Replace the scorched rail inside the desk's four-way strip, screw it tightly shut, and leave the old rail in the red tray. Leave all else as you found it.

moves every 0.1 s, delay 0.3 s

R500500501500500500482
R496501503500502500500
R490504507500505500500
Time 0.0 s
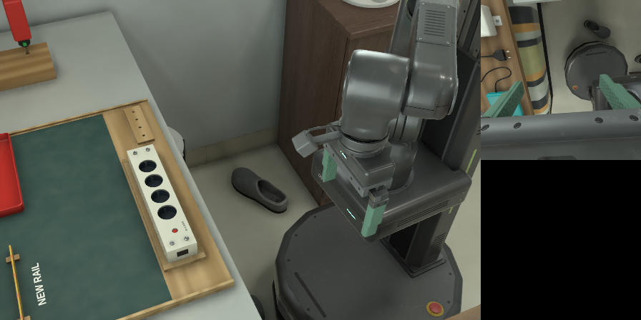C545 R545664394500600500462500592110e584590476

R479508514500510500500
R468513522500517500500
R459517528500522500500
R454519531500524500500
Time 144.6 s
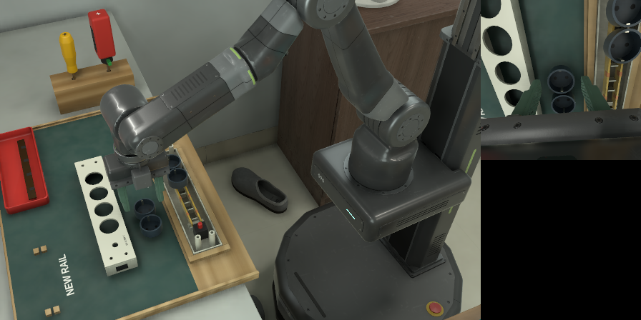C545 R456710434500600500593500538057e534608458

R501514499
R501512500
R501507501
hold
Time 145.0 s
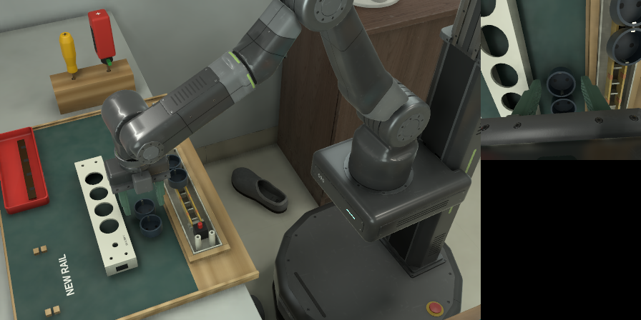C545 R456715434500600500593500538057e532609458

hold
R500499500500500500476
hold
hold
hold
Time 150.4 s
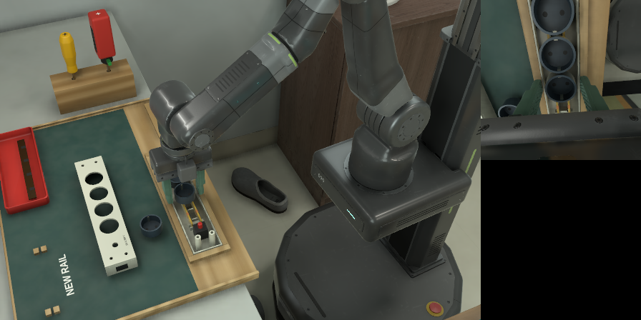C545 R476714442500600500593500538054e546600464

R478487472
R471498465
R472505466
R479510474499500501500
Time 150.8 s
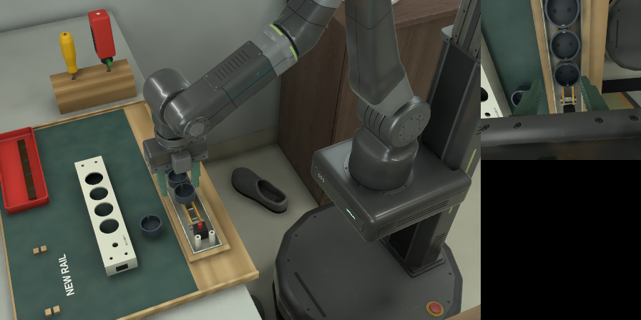C545 R473705439500600500593500538054e548599464

R489513486
R497513495
hold
hold
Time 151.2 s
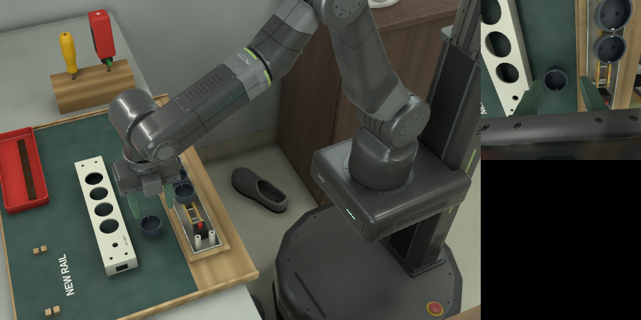C545 R461708424500600500593500538054e537607455

hold
hold
R501506500
R501511500
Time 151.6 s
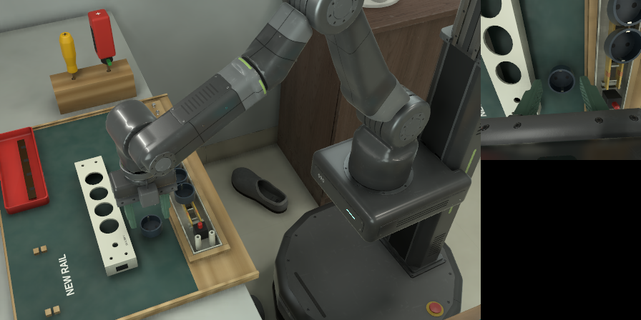C545 R460710424500600500593500538054e536608454

R501513500
R501512500
R501508500
hold
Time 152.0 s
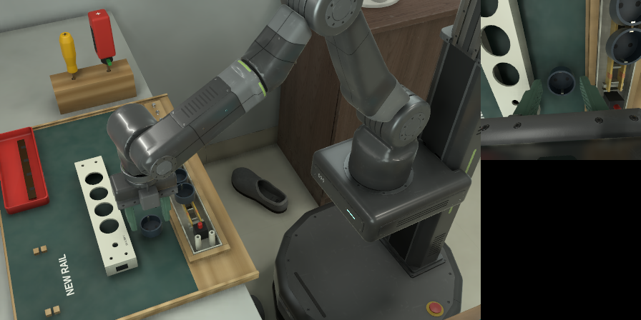C545 R460713424500600500593501538054e535608454

hold
R501499501500500500479
hold
hold
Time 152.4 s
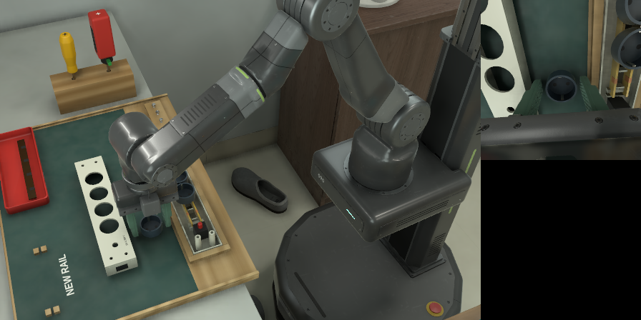C545 R460717423500600500593501538054e534610453

hold
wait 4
R500492500
R500484500
R501478501
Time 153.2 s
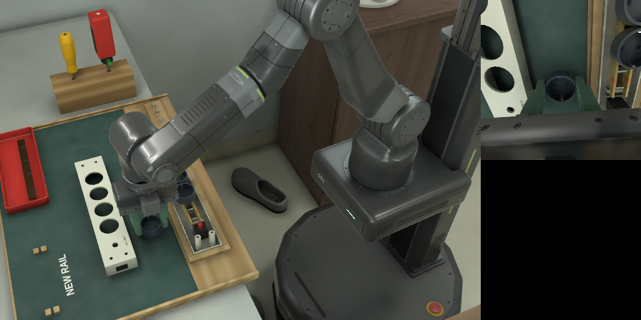C545 R460717424500600500593500538041e534609453

R503477502
R511479505
R522483509
R535489515
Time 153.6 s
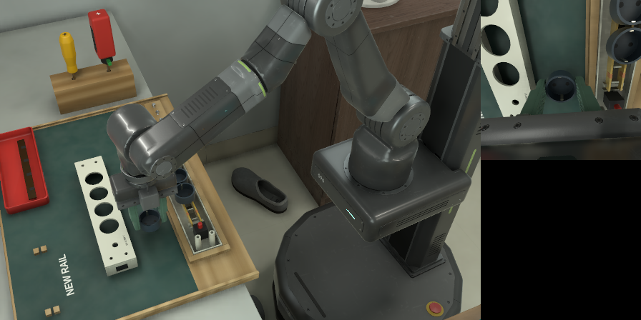C545 R460711423500600500593501538041e536608454

R541495519
R534502516
R522507510
R511509505
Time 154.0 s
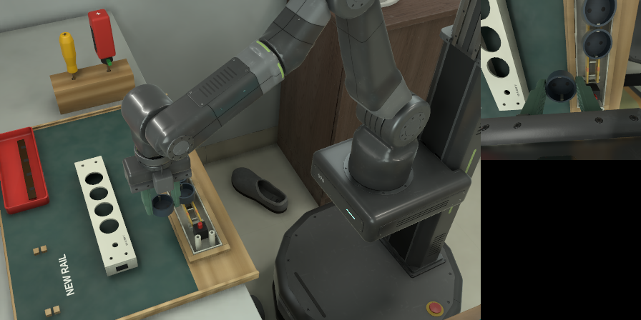C545 R472704428499600500593501538041e549600461

R504508502
R501508500
R500508500
R500507500
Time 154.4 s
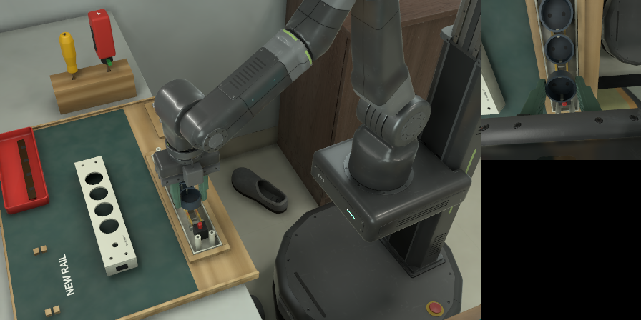C545 R480707432500600500593501538041e551598463

R501506501
hold
hold
hold
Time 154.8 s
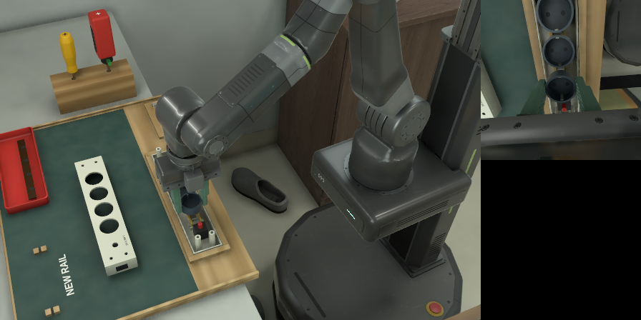C545 R480710432500600500593500538041e550599462

R501500500
hold
R501501501
R501503501
R501505501
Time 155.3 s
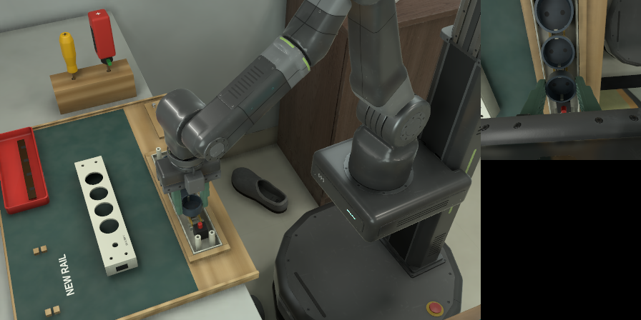C545 R480711432500600500593500538041e550599461

R501505500
R501504501
R501504501
R500503501
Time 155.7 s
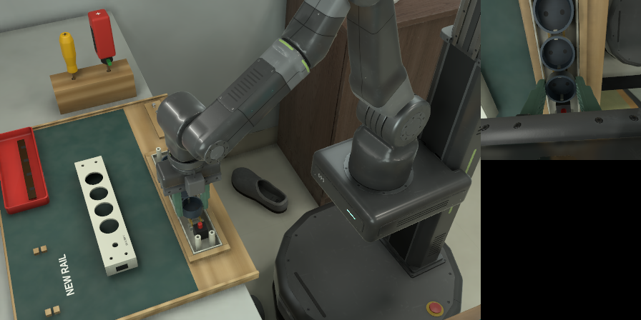C545 R480713432500600500593500538041e549600461

R500501500
R501499500
hold
hold
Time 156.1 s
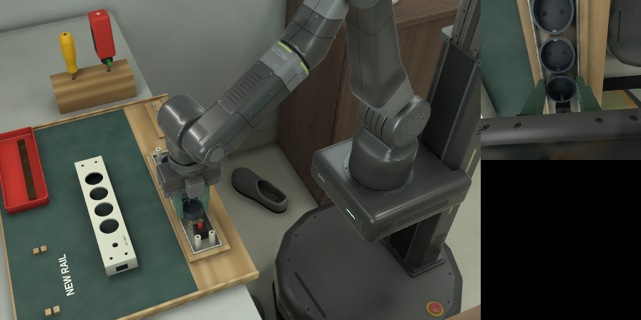C545 R480714432500600500593500538041e548600460

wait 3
R500499501500500500513
hold
hold
R501500500
hold
hold
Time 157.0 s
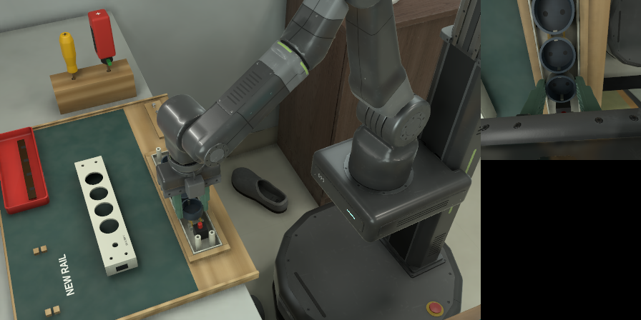C545 R480714432500600500593500538041e548600461

R501494501
R501486501
R496479501
R488476501
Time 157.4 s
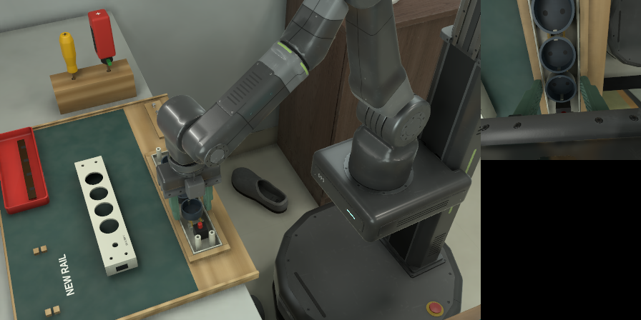C545 R480714432500600500593500538054e548600460

R473481501500500500522
R455491501
R442499502
R436501502
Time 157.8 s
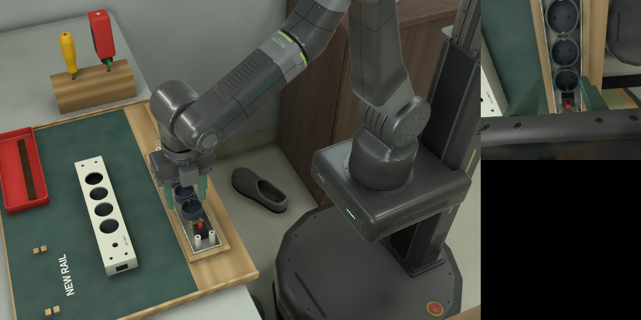C545 R474705432500600500593501538054e548599462

R439501502
R446503502
R461507501
R479513501
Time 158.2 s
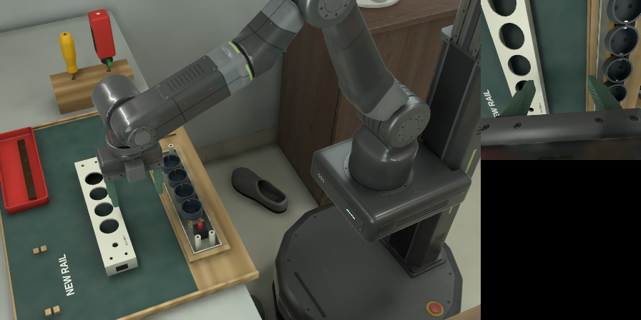C545 R451705433500600500593500538076e534607459

R493512500
hold
hold
hold
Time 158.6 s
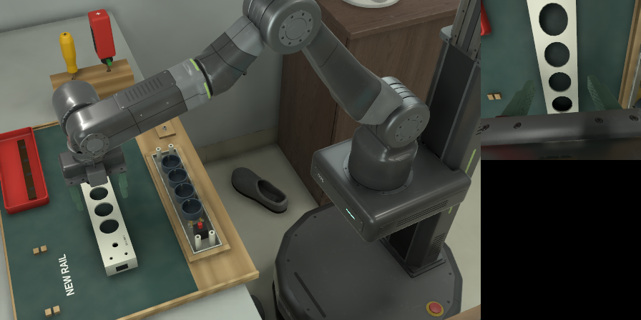C545 R436709433500600500593500538076e520618456

hold
R500507500
R500515500
R500518500
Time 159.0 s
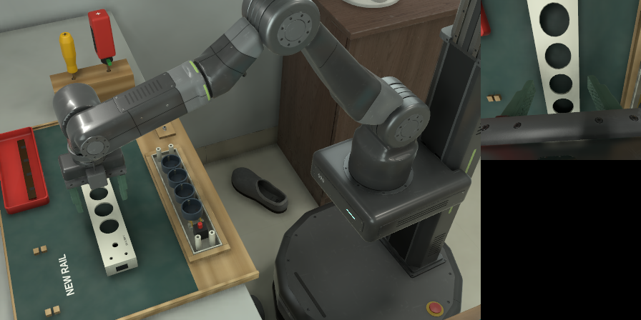C545 R436709433500600500593500538076e520618456

R500516500
R501510501
R501503501
hold
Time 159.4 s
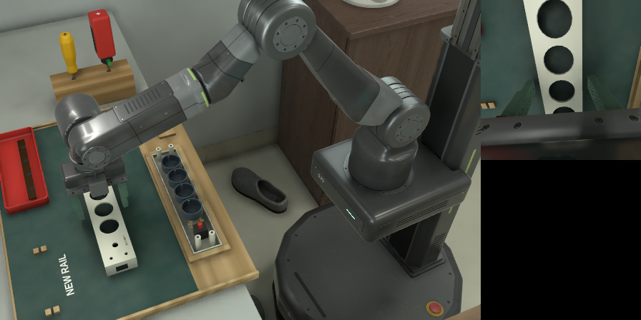C545 R436717433500600500593500538076e518621455

R501499500500500500472
hold
hold
hold
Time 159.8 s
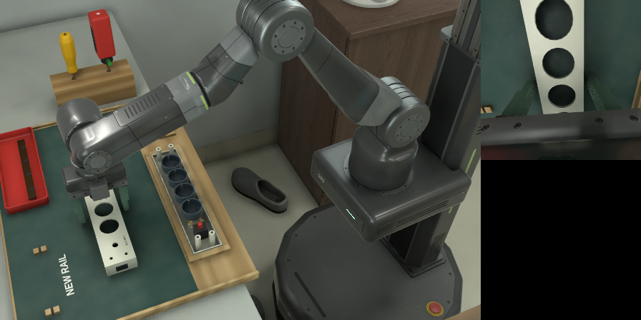C545 R436718433500600500593500538076e518621455

hold
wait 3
R501491500
R502482501
R507472502
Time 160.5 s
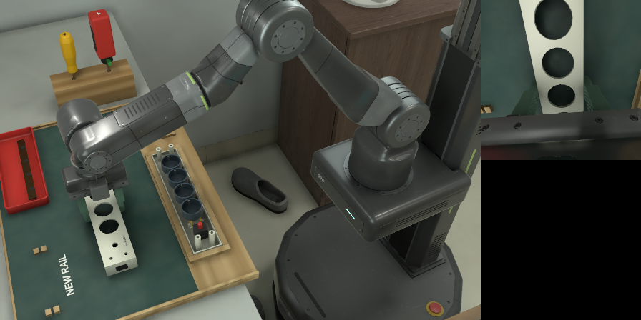C545 R436718433500600500593500538058e518621455

R515468504
R531474509
R546486513
R556492516
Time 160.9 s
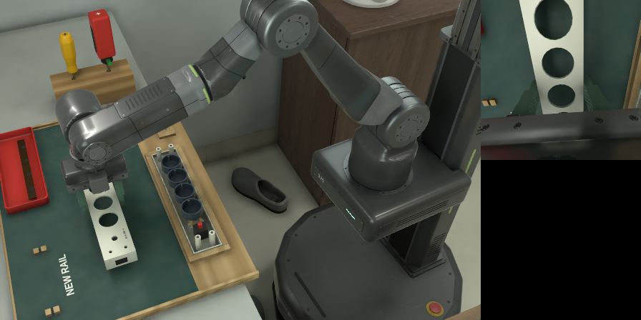C545 R438709434500600500593500538058e523616457

R558494516
R553496515
R545499513
R530505509
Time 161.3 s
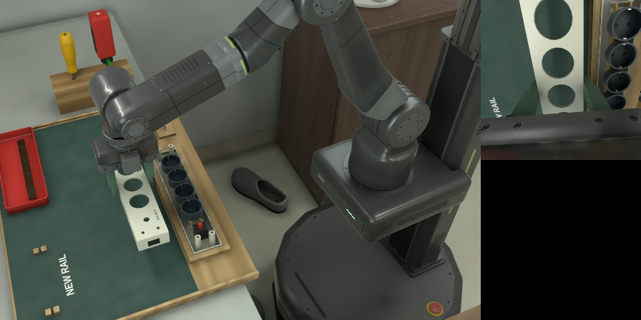C545 R458703439499600500593501538058e541602464

R515510505
R506511502
R502509500
R501507500
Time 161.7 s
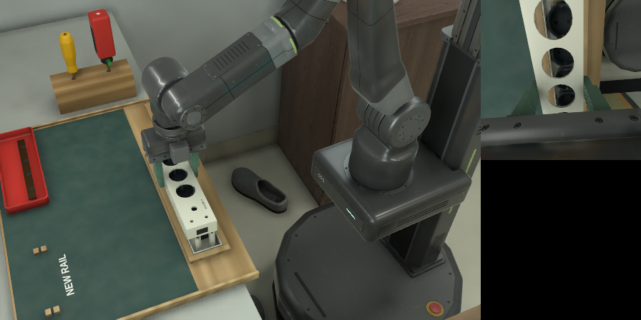C545 R474704444499600500593501538058e550598467

R500507500
R500507501
R501507501
R501507501
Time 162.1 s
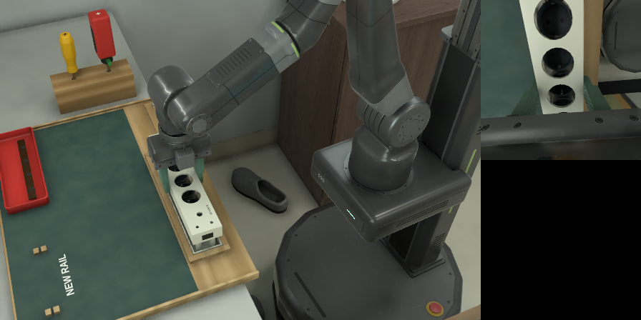C545 R475708444500600500593500538058e549598467

R501506500
R501503500
hold
hold
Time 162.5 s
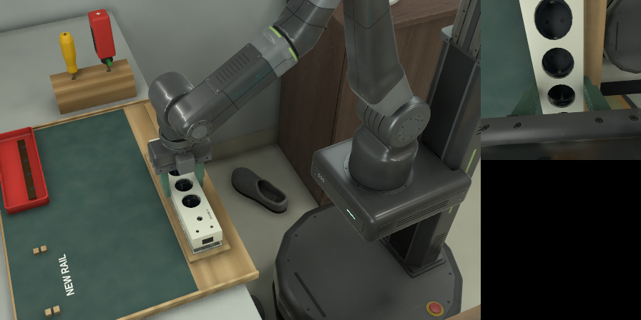C545 R475712444500600500593500538058e547599465

hold
R501500501
R500501501
R500502500
R501503500
R501503500
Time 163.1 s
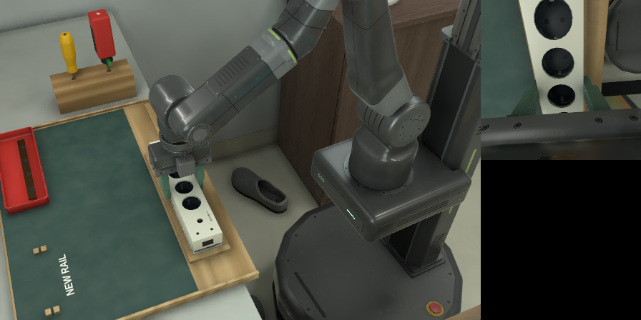C545 R475713444500600500593500538058e546599465

R501503501
hold
R501499500
hold
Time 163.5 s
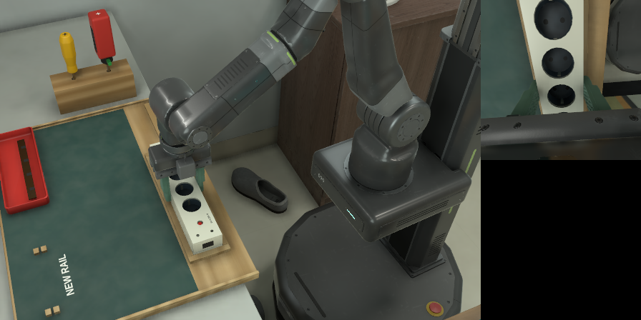C545 R475715444500600500593500538058e546600465

hold
hold
hold
hold
R501499501500500500522
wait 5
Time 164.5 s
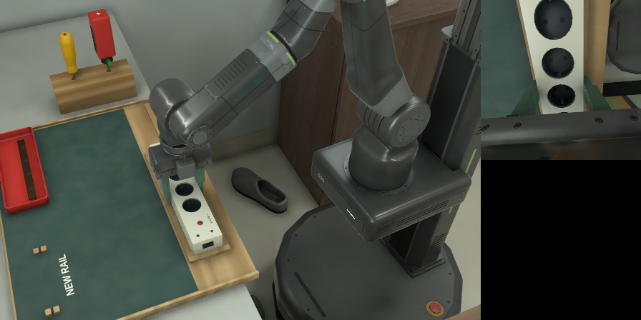C545 R475715444500600500593500538069e546600465

hold
R500493500
R500484501
R500475505500496500500
R498470511500489500460
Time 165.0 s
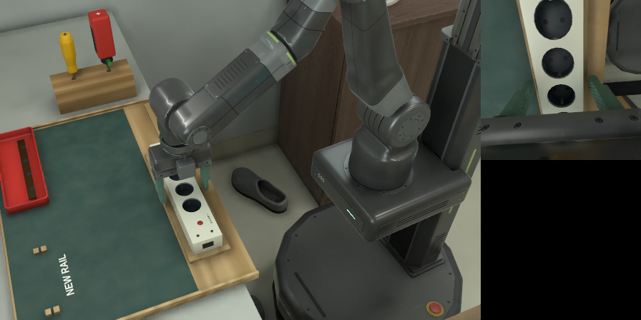C545 R475714444500600500593500538080e546600465

R494476520500479500460
R491488528500469500460
R490496534500463500460
R489499536500461500465
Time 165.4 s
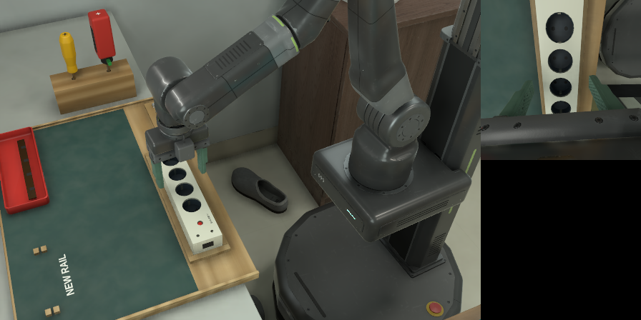C545 R474703449500600500585500553077e551597469

R489500536500461500500
R489500535500460500500
R489500536501460500500
R489501537501460501500
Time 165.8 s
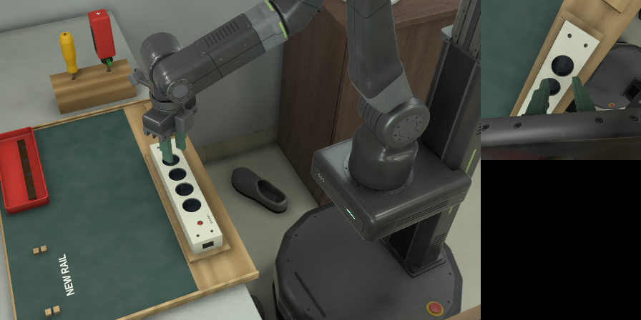C545 R469702464500600499543501590020e548597474

R489504540500462500500
R488508544500464500500
R490516543501474500500
R493523537501488501500
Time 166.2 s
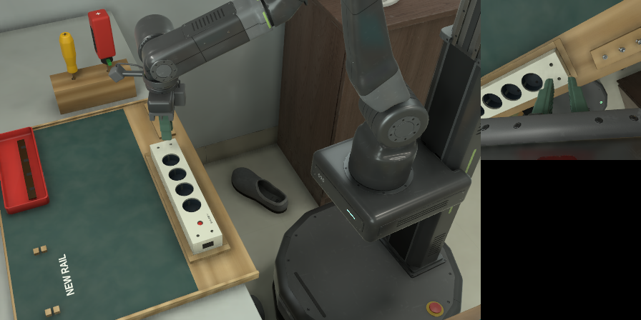C545 R464703480500600499485501599020e544598480

R496523524
R499518510500500500500
R501514501
R502512499
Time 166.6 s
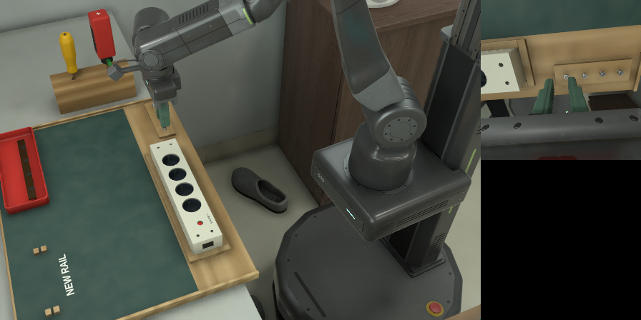C545 R460711495500600500462500593020e538601484

R501507499
R501502500500500501480
hold
hold
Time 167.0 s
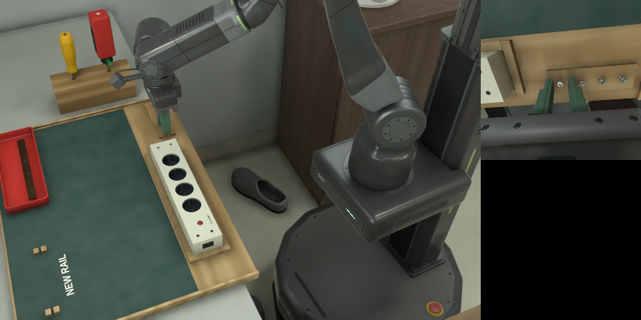C545 R460717496501600500462501593020e534603485

hold
hold
hold
hold
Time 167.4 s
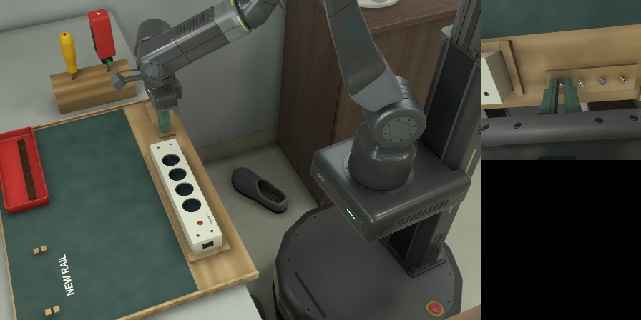C545 R460717496500600500462500593008e534603485

hold
R501499499
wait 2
R501491499
R501481497
R505469488
R509464475
R515471458
R521483446
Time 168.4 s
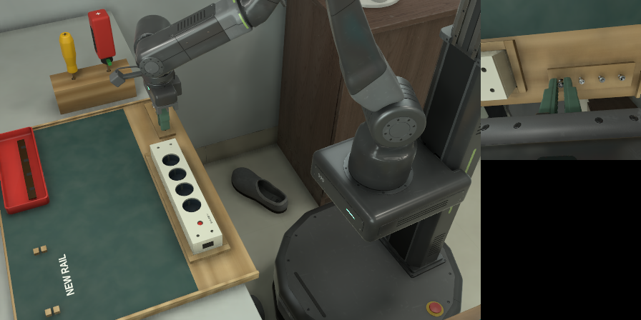C545 R461712495500600500462500593008e538601484

R524492440500500499500
R525496440
R525498439
R526498439
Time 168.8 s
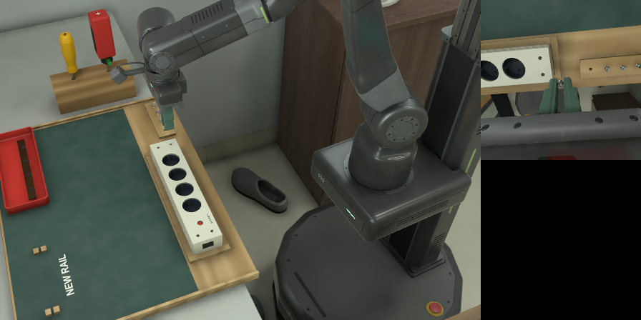C545 R466702479500600500462500593008e547597479

R525498439
R525498440
R525498440
R524499441
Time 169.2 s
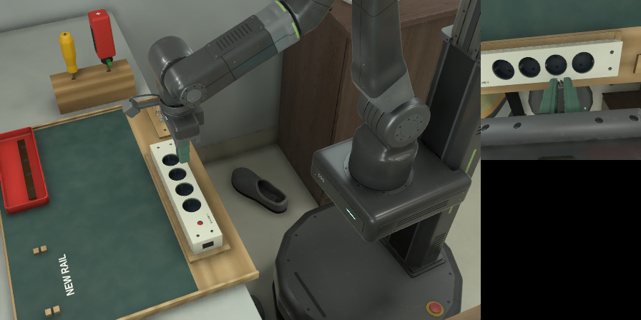C545 R477700449500600501462500593008e555595470

R520502450
R516507462
R509512479
R504515492
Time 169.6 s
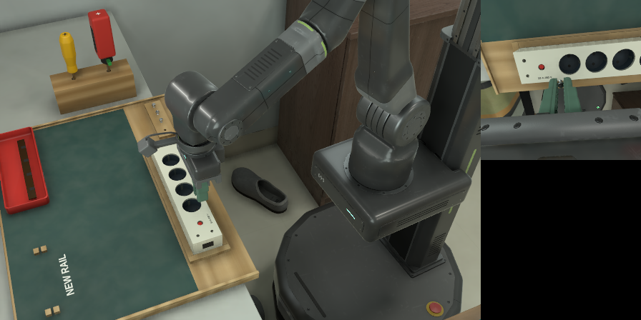C545 R486700426500600501462500593008e558596464

R501510499
hold
R500500501
hold
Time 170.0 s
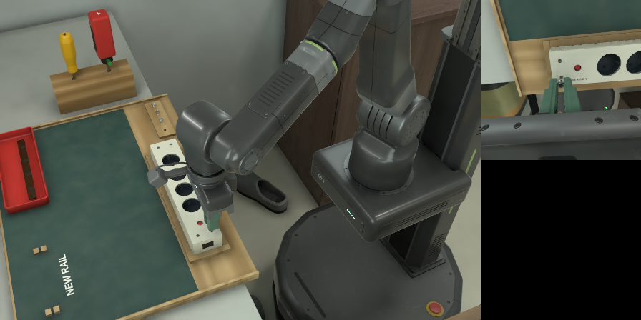C545 R491705415501600500462500593008e557598458

hold
hold
hold
R500499502
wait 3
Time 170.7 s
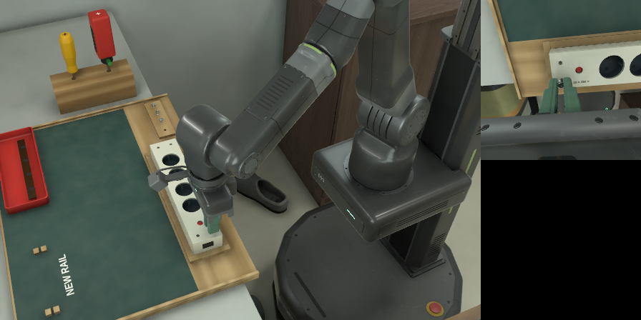C545 R490706415501600500462500593008e556598458

hold
R501500502
R501501502
hold
R500501501
R500502501
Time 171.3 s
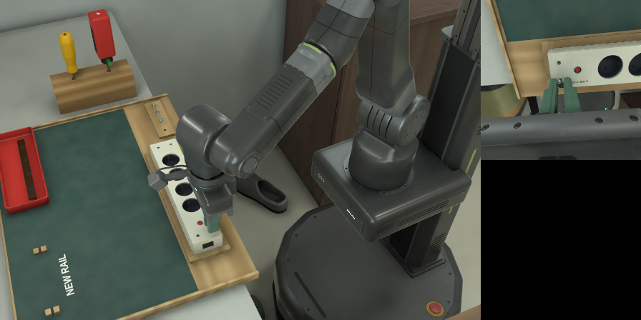C545 R490706416501600500462500593008e556598458

R501503501
R501503501
R501502500
hold
